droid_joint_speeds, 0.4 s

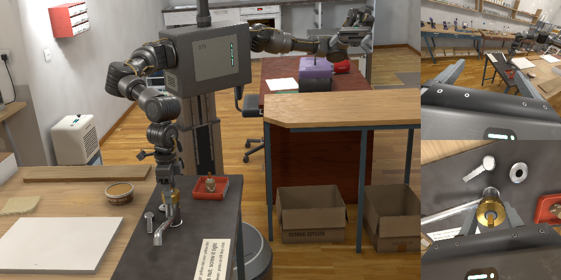R joints 94 42 -112 63 -74 12 58, 599 -468 104, 1 0 -100, -80 60 0, 55. L joints 47 65 -7 104 -62 32 -107, 533 344 450, 44 -88 -17, -90 -44 -4, 110. Torso joints 808. Base. Camera 1802 -944 800, -82 43 -37, 49 87 -8

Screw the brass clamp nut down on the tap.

[0.00, 0.02, -0.01, 0.04, 0.03, -0.01, 2.05, 0.59, -0.02, 0.00, 0.01, 0.01, 0.01, 0.00, 0.00, 0.00, 0.004, 0.000, 0.000, 0.000]
